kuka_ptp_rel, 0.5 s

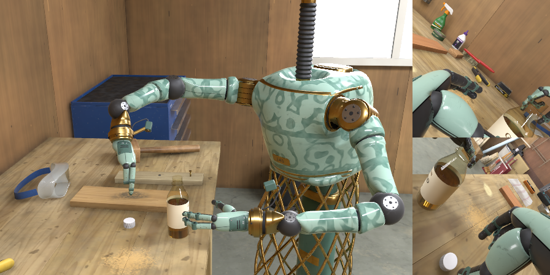R joints 98 39 72 58 -48 -59 -56, 508 -179 109, 1 0 -100, 45 89 0, 31, tips 13 9 105, 12 70 105, 5 36 62. L joints 28 43 127 100 -12 -6 -33, 443 27 102, 7 -100 -5, -100 -7 0, 79, tips 12 7 104, 17 -85 105, 3 -86 105. Torso joints 730. Camera 1002 691 581, -62 -71 -33, -76 65 0

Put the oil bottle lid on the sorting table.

R: PTP_REL {A1 5.22, A2 2.74, A3 -0.76, A4 3.26, A5 0.03, A6 -3.18, A7 2.38}
R: GRIP(31.0)
L: PTP_REL {A1 0.43, A2 3.85, A3 0.51, A4 2.03, A5 1.22, A6 -0.90, A7 1.48}
